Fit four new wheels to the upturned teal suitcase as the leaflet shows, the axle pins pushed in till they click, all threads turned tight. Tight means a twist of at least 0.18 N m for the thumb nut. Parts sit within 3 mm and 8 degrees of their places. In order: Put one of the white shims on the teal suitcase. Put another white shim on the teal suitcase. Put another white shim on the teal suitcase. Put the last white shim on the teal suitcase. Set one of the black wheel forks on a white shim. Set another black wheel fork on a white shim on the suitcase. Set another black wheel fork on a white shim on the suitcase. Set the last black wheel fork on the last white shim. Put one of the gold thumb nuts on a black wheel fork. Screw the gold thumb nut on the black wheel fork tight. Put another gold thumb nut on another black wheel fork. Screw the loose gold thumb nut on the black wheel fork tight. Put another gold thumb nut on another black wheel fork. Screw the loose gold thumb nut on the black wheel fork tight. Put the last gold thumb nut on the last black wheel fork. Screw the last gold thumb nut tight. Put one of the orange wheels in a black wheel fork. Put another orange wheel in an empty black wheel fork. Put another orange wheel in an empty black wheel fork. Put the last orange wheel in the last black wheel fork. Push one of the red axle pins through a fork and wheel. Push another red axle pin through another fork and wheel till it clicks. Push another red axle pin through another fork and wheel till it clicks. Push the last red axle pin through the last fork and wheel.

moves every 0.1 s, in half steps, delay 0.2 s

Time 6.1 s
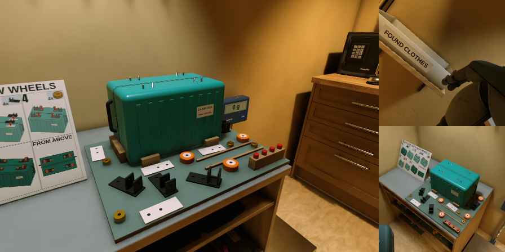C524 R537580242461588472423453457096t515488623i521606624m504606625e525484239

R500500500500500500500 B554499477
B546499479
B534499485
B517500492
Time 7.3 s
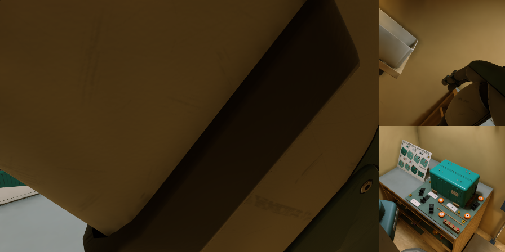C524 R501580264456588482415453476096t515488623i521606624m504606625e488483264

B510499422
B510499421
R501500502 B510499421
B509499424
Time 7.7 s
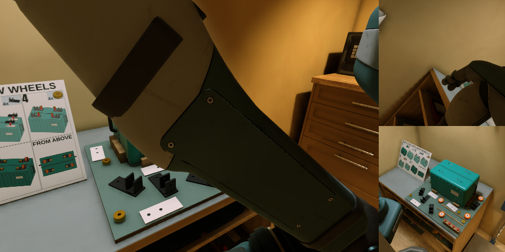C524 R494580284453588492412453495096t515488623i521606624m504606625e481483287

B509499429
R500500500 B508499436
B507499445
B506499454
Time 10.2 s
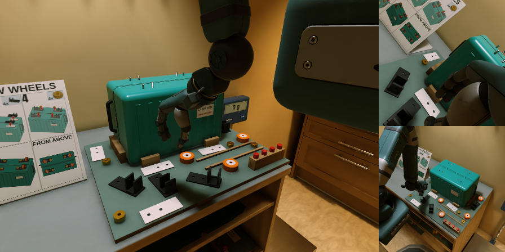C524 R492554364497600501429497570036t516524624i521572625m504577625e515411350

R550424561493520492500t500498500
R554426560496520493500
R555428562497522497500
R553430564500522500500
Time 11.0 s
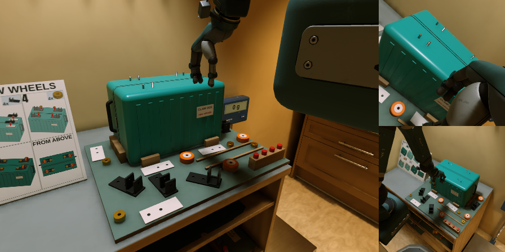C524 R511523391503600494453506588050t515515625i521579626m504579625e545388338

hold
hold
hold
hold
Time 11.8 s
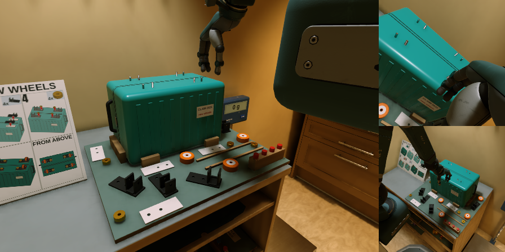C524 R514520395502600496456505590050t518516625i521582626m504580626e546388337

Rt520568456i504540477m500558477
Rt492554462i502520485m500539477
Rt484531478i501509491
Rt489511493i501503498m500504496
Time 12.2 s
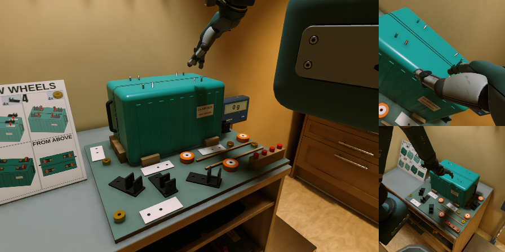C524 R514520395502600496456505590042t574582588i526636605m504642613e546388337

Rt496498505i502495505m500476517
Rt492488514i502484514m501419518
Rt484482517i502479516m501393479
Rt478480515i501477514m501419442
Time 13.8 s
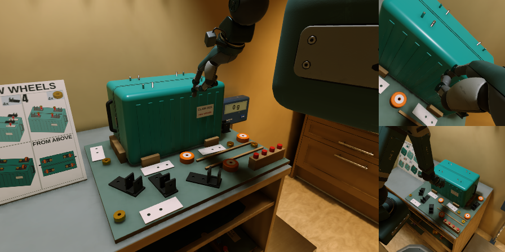C524 R513543384505600493451508587000t533578594i529610621m505540564e533403355

R493582430497486499500
R496578425497486499500
R496572421497484499500
R498568418497482499500
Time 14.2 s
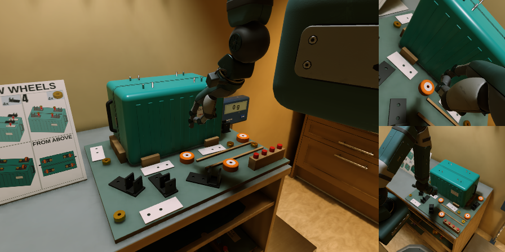C524 R513561370507599491444511582000t533578594i529610621m505540564e521420363

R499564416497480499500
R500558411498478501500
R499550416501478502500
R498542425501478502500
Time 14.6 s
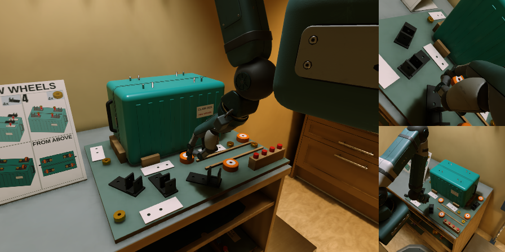C524 R513575353509599490433513573000t533578594i529610621m505540564e507439363

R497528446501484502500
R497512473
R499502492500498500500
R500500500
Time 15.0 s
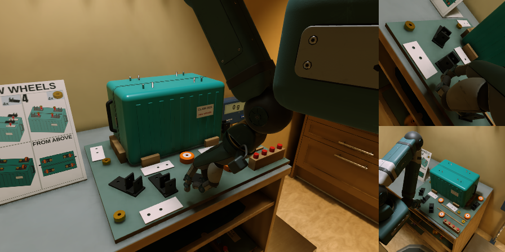C524 R513583340509599492424512564000t533578594i529610621m505540564e498451357

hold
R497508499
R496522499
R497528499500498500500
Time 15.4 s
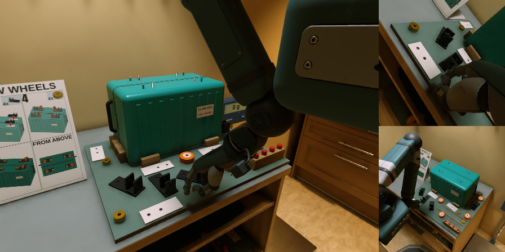C524 R513583340509599492424512563000t533578594i529610621m505540564e498452357

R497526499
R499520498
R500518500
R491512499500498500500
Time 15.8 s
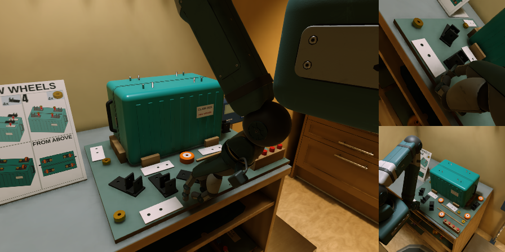C524 R512589339509599492423512563000t533578594i529610621m505540564e497457357

R473506496500492500500
R469500496500490500500
hold
R496500499
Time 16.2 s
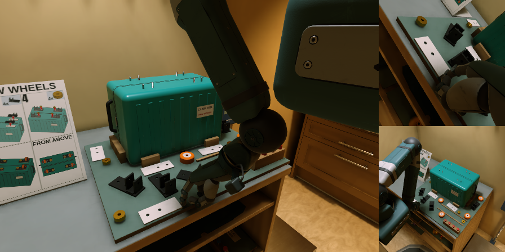C524 R509591339510599493421512560000t533578594i529610621m505540564e495457354

hold
hold
R502488499
R504476501
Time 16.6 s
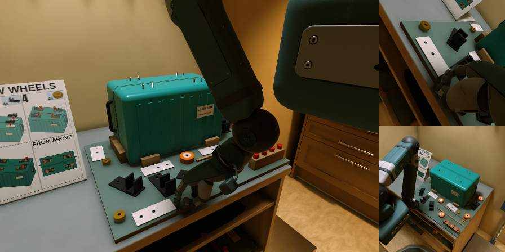C524 R508591339510599493420512559000t533578594i529610621m505540564e494457353

R505464503
R503460501
R502472499
hold
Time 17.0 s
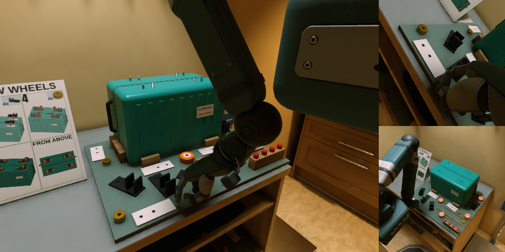C524 R508585339510599493420512559000t533578594i529610621m505540564e495450353

R500498500500498500500
hold
R500500500500500500500
hold
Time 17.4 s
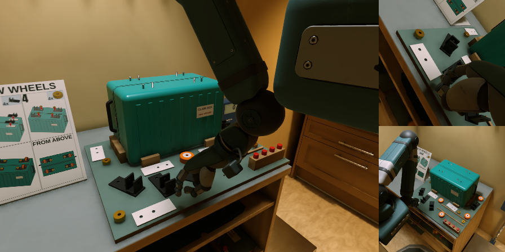C524 R509583339510599493420512559000t533578594i529610621m505540564e496449353

Rt499494508i498500501
Rt497473524i494499502m501501503
Rt490436532i491497502m501501505
Rt487425522i491495502m501503508
Rt486440507i492496501m500502506
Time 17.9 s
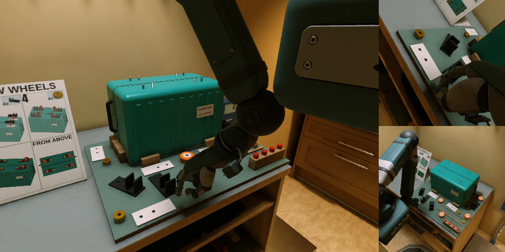C524 R509583339510599493420512559000t532564610i525610622m506540565e496449353

Rt490463496m500502505
Rm500501503
hold
R496498501t499506500i500495501
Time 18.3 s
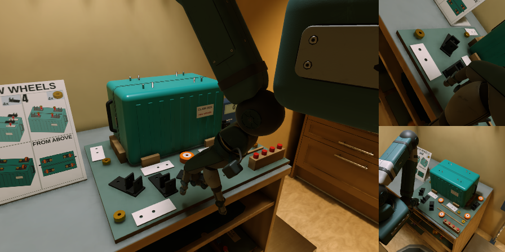C524 R509583339510599493420512559067t517493625i516606624m506543573e496449353

R477486501497510510500t500511501i500489502
R458476501494520519500t500514500i500487501
R448478501491524524500t500511496i500487495
R446484502492522526500t500511489i500489490
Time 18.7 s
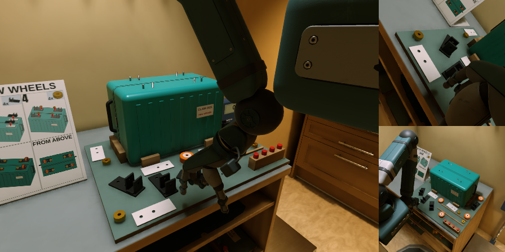C524 R505581339505599491422510562058t515497624i515597625m506543574e495446351

R449494505492522526500t500511487i500490488
R452502508489524525500t500512497i500493501m500500499
R455510509487524523500t500500498i500498495m500501500
R458516512487524523500t500502495i501496494m500501500
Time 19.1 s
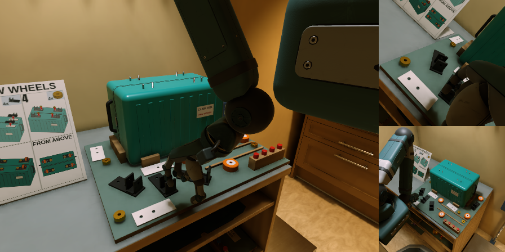C524 R494578339486598485433501574035t516513614i515581615m506543574e492447347

R460524512489524523500t501511489i502487487m500500498
R464528512488520521500t500501498i500501500m500499500
R479520507494512513500t500507499i500494498m500499498
Rt499493500i499507500m500500501
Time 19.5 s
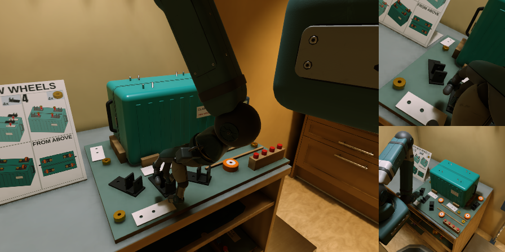C524 R484582341467592480447499585022t516521608i517572608m506544573e490454346

hold
hold
R494516496500498500500t500497500m500500501
R487532492
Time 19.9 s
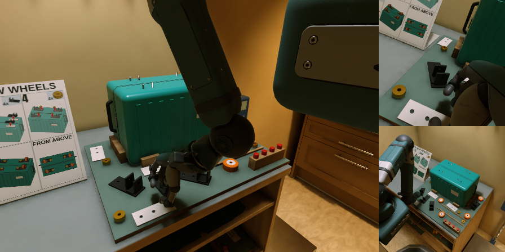C524 R482583342463591480450498586030t515516608i516578609m506544574e490456346

R487538492500496500500
R492536494
R496528499
R498522501
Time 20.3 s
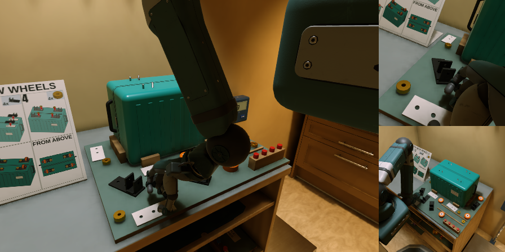C524 R480590340463590479448499585032t515514608i516579608m506543574e488463345

R500518500
R502516499
R500510500
hold
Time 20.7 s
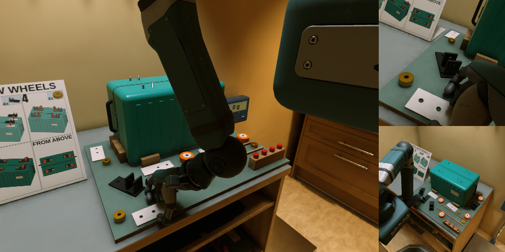C524 R479595340463590479448499585032t515514608i516579608m506543574e488467345

Ri500501501
hold
Rt501504498i501495499
R500500500t501505498
Rt500500499
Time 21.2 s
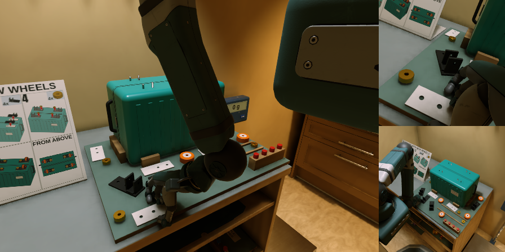C524 R479595340463590479448499585031t516515608i516578609m506543574e488467345

Rt499499500i500495500
Ri500495500
Ri501495500
Ri501495500
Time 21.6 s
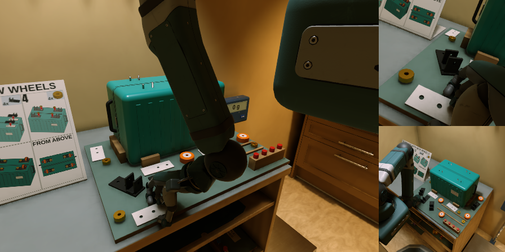C524 R479595340463590479448499585028t516514608i517571608m506543574e489467345

Ri501495500
Ri500495500
Ri500495500
Ri500499500
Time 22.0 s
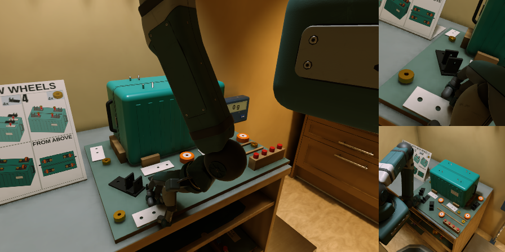C524 R479595340463590479448499585025t516514608i518566608m506543574e488467345

Rt500503500i500499499m500500498
Rm500500497
Rt500504499i500498499m500500497
Ri501497499m500500497
Rm500500497
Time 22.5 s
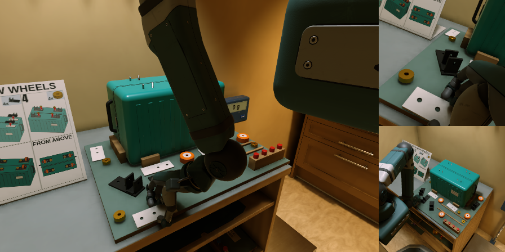C524 R480595340463590479448499585024t516515609i517566608m506544572e488467345

Rt500502499m500500497
hold
hold
hold
hold
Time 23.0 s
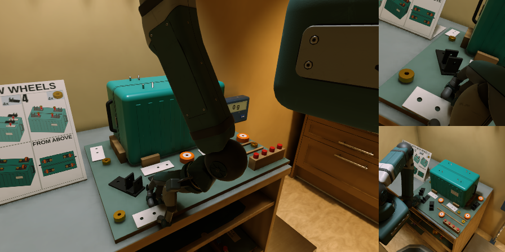C524 R480595340463590479448499585024t516516608i518566608m506544568e488467345

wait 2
R498492501
R498484501
R498480501
R500476500
R500464500
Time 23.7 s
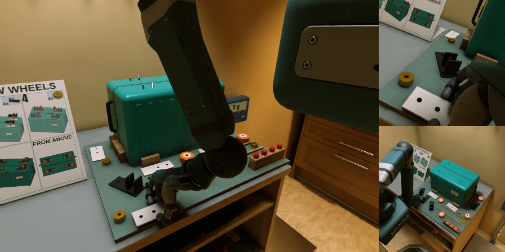C524 R479593340463590479448499585024t516516608i518566608m506544568e488465345

R501450502
R502434506500502500500
R503420516500506500500
R506410532500510500500
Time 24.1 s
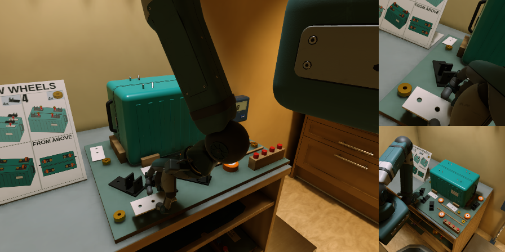C524 R480583341463590479448499585024t516516608i518566608m506543568e489454345

R510408547500514500500
R510412562500518500500
R512418572500520500500
R514424578500520500500
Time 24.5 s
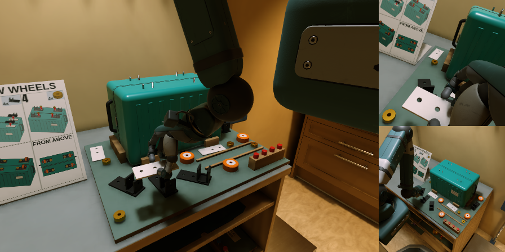C524 R481564350461590482456499590024t516516608i518566608m506543568e498433348

R513428582500520500500
R514430586500520500500
R514434590500520500500
R514438592500520500500
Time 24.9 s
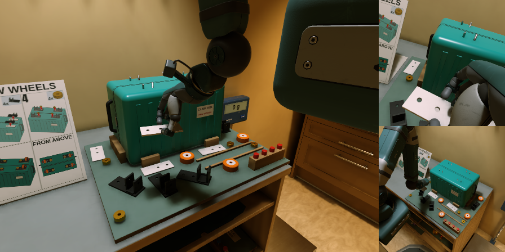C524 R483548367459590488470499595024t516516608i518566608m506543568e513414351

R513440595500518500500
R510446598500518500500
R509450602500516500500
R504460606501514497500
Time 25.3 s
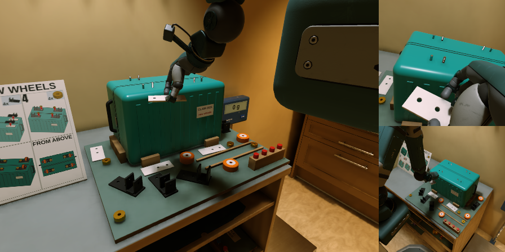C524 R485535387457590494484499599024t516516608i518566608m506543568e525403349

R499468608499512498500
R493482610499512498500
R488492609500510500500
R486502602500508500500
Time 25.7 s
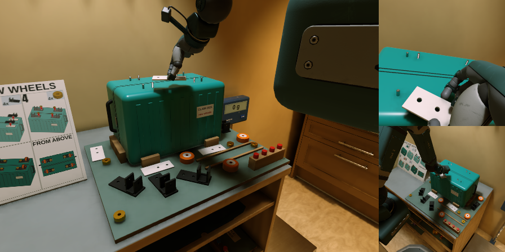C524 R484529409458591497493500600024t516516608i518566608m506543568e531402352

R486510589
R488522563502502499500
R493530541500502500500
R498530520
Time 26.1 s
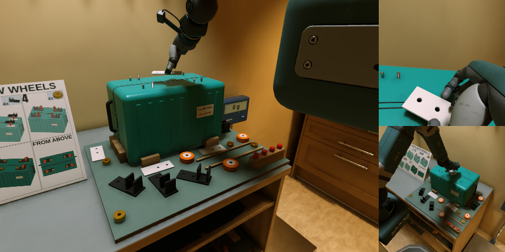C524 R480531427459591499497500600024t516516608i518566608m506543568e530409359

R502526506
R504524499
R502520499
R500512500
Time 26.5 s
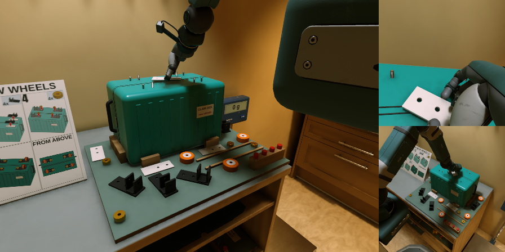C524 R480537430459591499498500600024t516516608i518566608m506543568e528414363

R500506500
hold
Rt498501499i500496498m500500499
R500504500501498497500
R498504501502488489500
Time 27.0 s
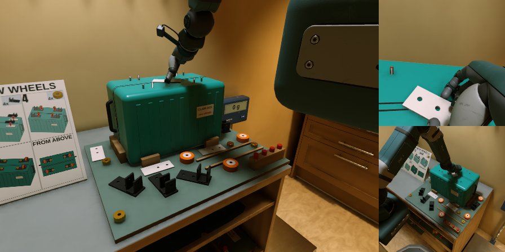C524 R480538430458591499498500600024t517516608i518566608m506544568e528415363

R498506501503476478500
R497506499504464469500
R496506499507458464500
R495506497511452463500
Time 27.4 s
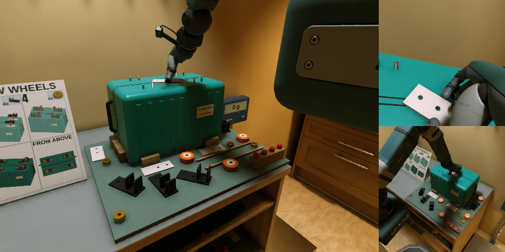C524 R480538430472596496483499599024t518516607i517566608m506543567e528415363

R495508497513450464500
R497508497516448465500
R497506497517450469500
R496502495513462477500
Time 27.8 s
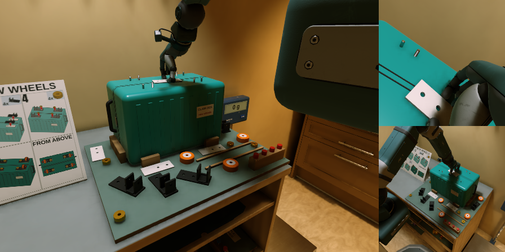C524 R480538430498600500450499587024t518516607i517566607m506543567e526415362

R497496497510476486500
R499486498506488494500
R501474502
R507466515500502500500
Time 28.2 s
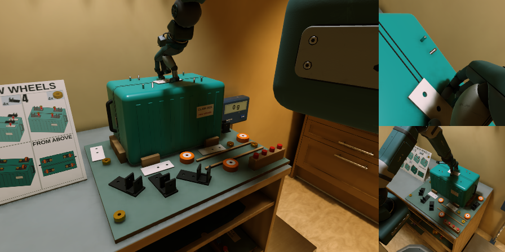C524 R480537430509599508434500575024t516516607i517566608m506543567e526414361

R515464533500506500500
R526466557500510500500
R535470579500512500500
R543470591500514500500
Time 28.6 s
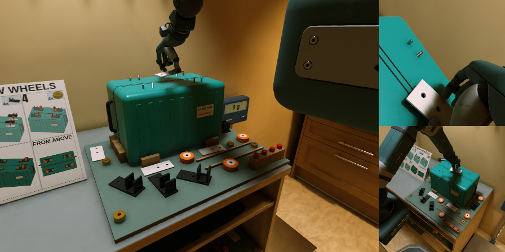C524 R483530436509599508437499578024t515516607i517566608m506543567e529412361

R544470593500514500500
R539468584500512500500
R533472567502510499500
R522482539
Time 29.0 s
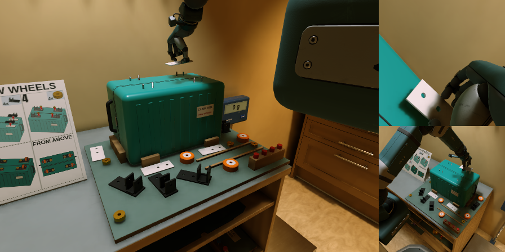C524 R491523455510599506445500583024t515516607i517566608m506543567e534416367

R509494514
hold
hold
R500520500497500499500
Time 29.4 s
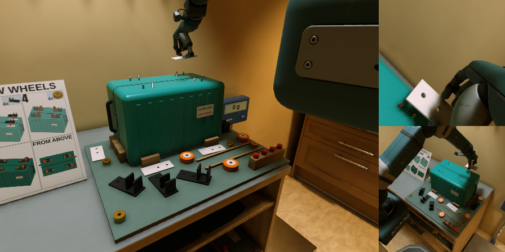C524 R494521460510599507447499584024t515516607i517566608m506543567e535417368

R499540498494498496500
R499546498494498496500
R499538498495498497500
R499528498
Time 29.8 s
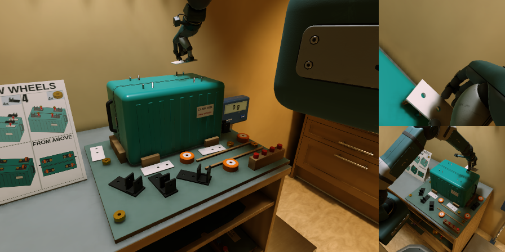C524 R494527460512599504446503584024t515516607i517566608m506543567e534421370

R499522498
R500520500
R500518500
R500516500
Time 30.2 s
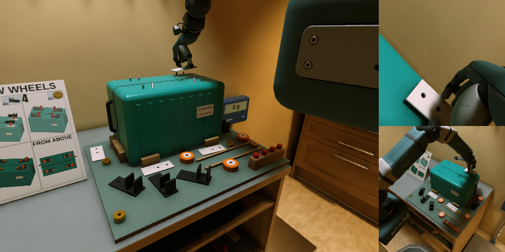C524 R493533459513599503445504584024t515516607i517566608m506543567e533424372

R500516500
R500516500
R501518502
R501510502
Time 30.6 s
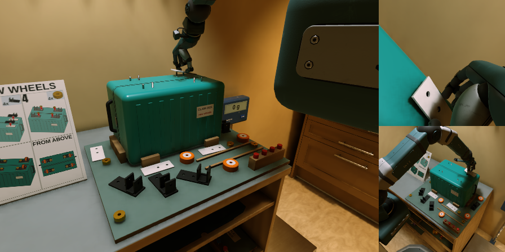C524 R493536459513599503445504584024t515516608i517566608m506543567e533426373

hold
hold
Rt499502500i500497499
Rt500501500i500499500
Rt500499501i500501500
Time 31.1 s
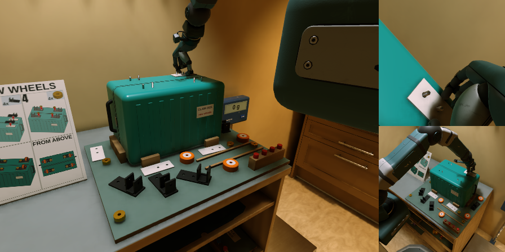C524 R493537459513599503445504584024t516516608i517566608m506543567e532427373

Rt499497504i500503500
Rt498495508i499506500
Rt500495506i498513501m500500503
Rt498497503m500500505
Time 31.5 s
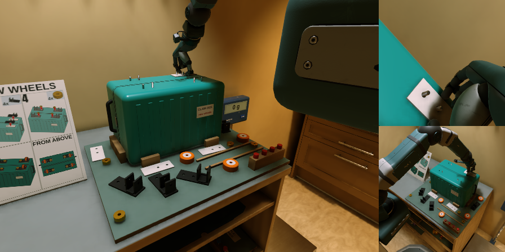C524 R493537460512599503446504584026t515514610i517567608m506543567e533427373

Rt498495502i499507501m500500506
Rt498494502
Rt497493503
Rt498493503m500500501
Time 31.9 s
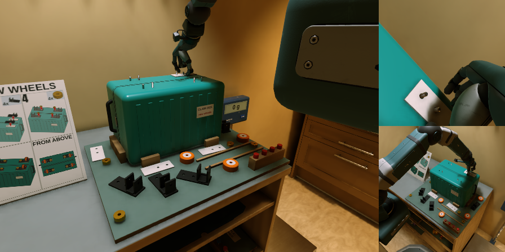C524 R493536460513599503446504584033t514513614i516579609m506543572e533427373

R503506497
R503504497t499494501
R501504497
Rt500497500
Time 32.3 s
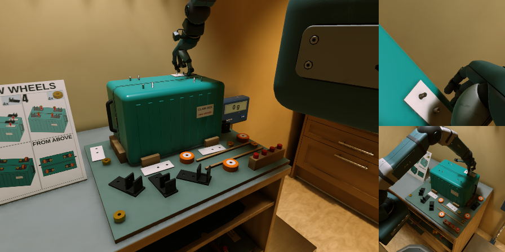C524 R494536460513599503446505584037t513509616i516579609m506543574e533426373

Rt501498500
Rt502499500
R499502498t503500499
R499492498t503501499
R500480500t503502499
R500464500t501504497
